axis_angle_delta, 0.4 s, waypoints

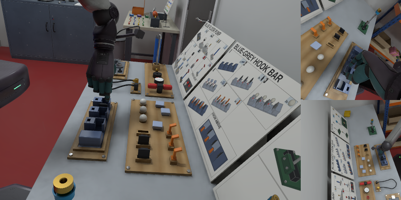R 396 185 91, -1 22 -98, 20 -95 -22, 12, tips 15 28 124, 15 65 125, 6 44 74, -10 41 65, -22 39 59. Camera 626 -427 424, -14 87 -47, 97 21 10

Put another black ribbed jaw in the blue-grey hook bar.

position: 1.0 -0.7 0.1; rotation: -0.68 0.74 0.01 0.1; gripper: 1.2; thumb: 0.0 -0.1 0.0; index: 0.0 0.0 0.0; middle: 0.0 0.0 0.1; ring: 0.0 0.0 -0.1; little: 0.1 0.0 0.0
